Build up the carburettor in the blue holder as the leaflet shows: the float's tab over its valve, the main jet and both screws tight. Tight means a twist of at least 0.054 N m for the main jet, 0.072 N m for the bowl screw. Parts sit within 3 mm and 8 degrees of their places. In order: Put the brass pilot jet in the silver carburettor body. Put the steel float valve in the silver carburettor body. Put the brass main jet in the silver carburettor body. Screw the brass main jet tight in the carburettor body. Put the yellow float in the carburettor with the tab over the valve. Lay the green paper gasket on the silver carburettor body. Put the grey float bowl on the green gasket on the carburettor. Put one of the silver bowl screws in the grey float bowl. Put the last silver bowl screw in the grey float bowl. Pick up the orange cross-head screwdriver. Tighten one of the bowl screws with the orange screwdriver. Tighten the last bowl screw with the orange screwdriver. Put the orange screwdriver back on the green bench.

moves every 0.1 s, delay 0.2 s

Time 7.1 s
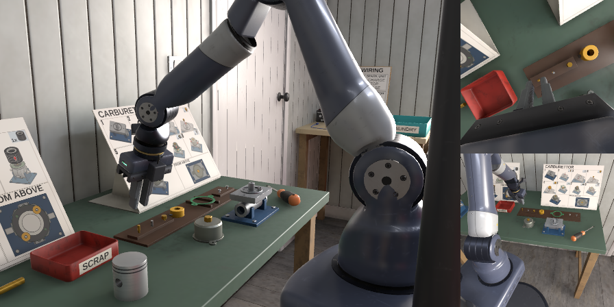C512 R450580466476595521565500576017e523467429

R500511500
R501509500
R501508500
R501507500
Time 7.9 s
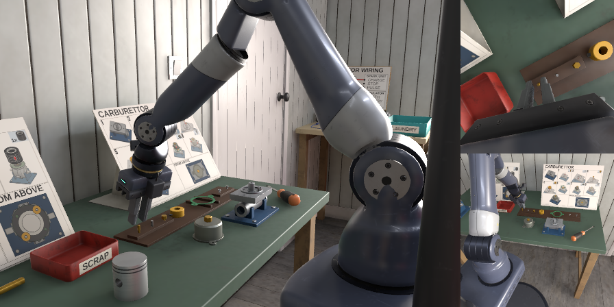C512 R449590466476595521565500576017e517471431

R501504500
R501502500
hold
hold
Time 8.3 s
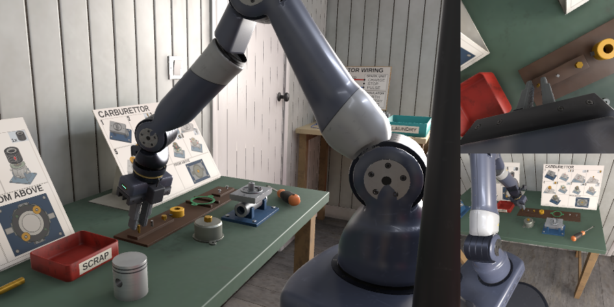C512 R449592466475595521565500576017e515472432

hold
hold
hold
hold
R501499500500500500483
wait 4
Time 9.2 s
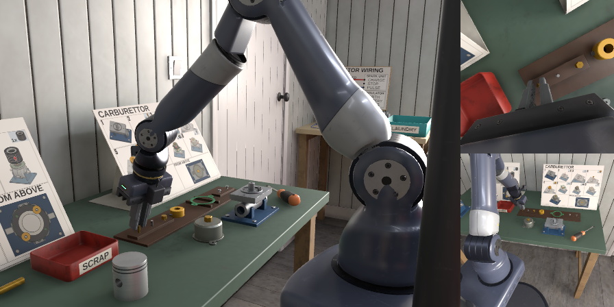C512 R449592466475595521565500576007e515472432

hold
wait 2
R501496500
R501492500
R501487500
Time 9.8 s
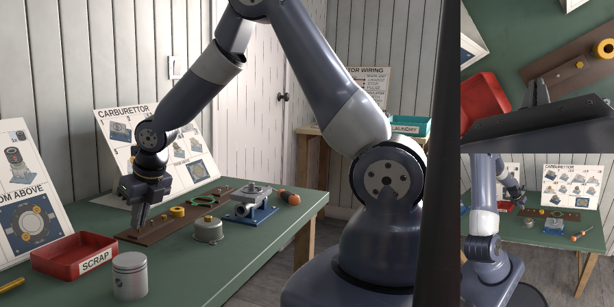C512 R449592466475595521565500576004e515472432

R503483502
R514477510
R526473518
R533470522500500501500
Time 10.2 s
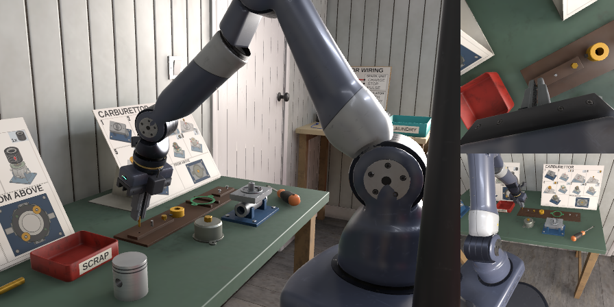C512 R450586467475595521565500576005e518470431

R534470523501499501500
R535472525
R536474525
R537477526500499500500
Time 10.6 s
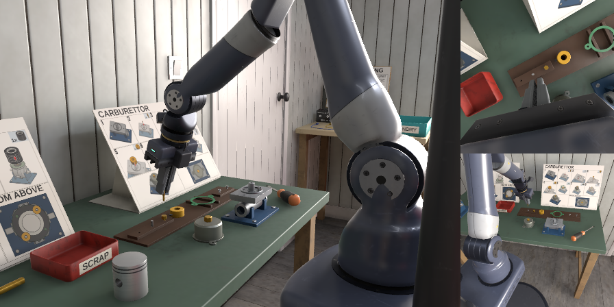C512 R464573476473594521564501577004e532462431

R539479527
R540483528
R540488528501499499500
R541493529
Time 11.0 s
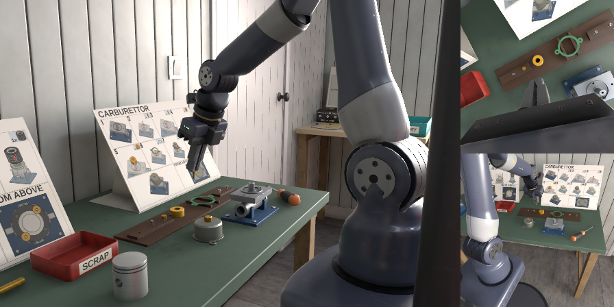C512 R479564487473594521563501578004e545458429

R541498529
R540506529
R537513527500499499500
R528521520
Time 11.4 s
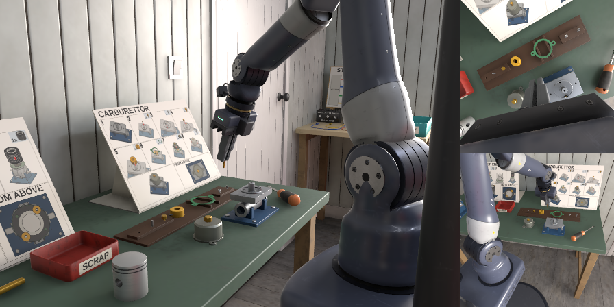C512 R498561501473594521562501578004e552457430

R516525512
R507520505
R502511501
hold
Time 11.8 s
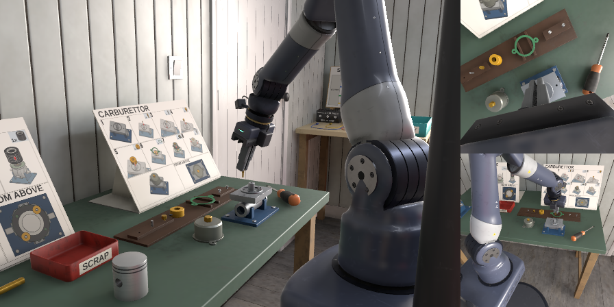C512 R509571508473594520561501579004e553459438

R500501499
hold
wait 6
R498504499
R495509498
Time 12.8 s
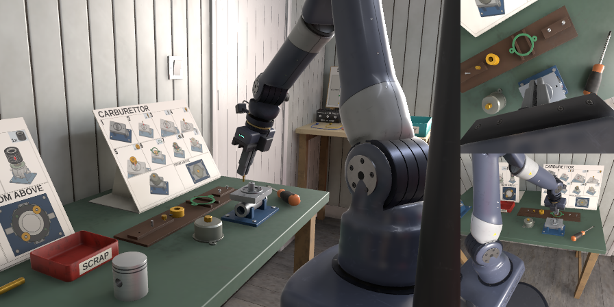C512 R509573508473594521562500579004e552460440

R496510498
R498509499
R500507500
R500504500
